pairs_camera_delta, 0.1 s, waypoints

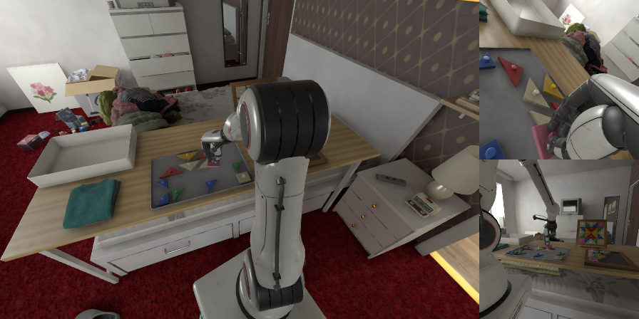R -127 -4 884, -5 68 74, -74 -52 43, 6, tips 21 52 177, 34 80 178, 9 79 179, -14 58 85, -31 57 77. Base. Camera 728, 0 -69 -72

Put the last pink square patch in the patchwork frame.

position x=+131 y=-52 z=+50 rotation rx=+0.3 ry=+14.1 rz=+14.2 grip=-6 thumb thumb_x=+0 thumb_y=+5 thumb_z=-1 index index_x=+0 index_y=-2 index_z=+0 middle middle_x=-1 middle_y=-3 middle_z=-1 ring ring_x=+0 ring_y=+0 ring_z=-1 little little_x=+1 little_y=+0 little_z=-1 | base forward=+0 left=+0 turn_left=+0.0
